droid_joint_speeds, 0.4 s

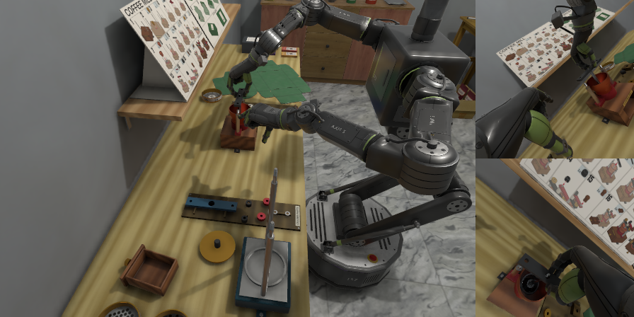R joints 104 17 -104 85 69 -67 73, 586 -16 211, -1 0 -100, 100 3 -1, 18, tips 15 28 124, 23 61 125, 6 61 125, -10 43 56, -22 42 51. L joints 96 74 -105 123 36 -25 56, 510 213 218, 43 -24 -87, -77 41 -49, 65, tips 15 8 124, 15 -101 125, 6 -43 74, -10 -40 66, -21 -39 59. Torso joints 357. Base. Camera 448 977 760, 11 -74 -66, -99 -14 0

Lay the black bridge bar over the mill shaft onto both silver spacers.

[-0.04, 0.00, -0.01, 0.01, -0.04, 0.02, 0.03, 0.96, 0.000, 0.000, 0.000, 0.000, 0.000, 0.000, 0.000, 0.000, 0.000, 0.000, 0.000, 0.000, 0.000, 0.000, 0.000, 0.00, 0.00, 0.00, 0.00, 0.00, 0.00, 0.00, 0.32, 0.000, 0.000, 0.000, 0.000, 0.000, 0.000, 0.000, 0.000, 0.000, 0.000, 0.000, 0.000, 0.000, 0.000, 0.000, 0.000, 0.000, 0.000, 0.000]
